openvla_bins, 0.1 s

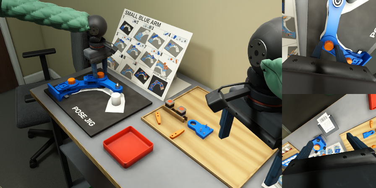R 193 109 477, -1 82 58, -42 -53 74, 110. L -177 -92 1127, -1 82 58, -72 40 -57, 40. Base. Camera 663, 1 -81 -58

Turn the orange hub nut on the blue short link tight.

128 128 128 128 128 128 255 128 128 129 128 126 126 0 128 128 128
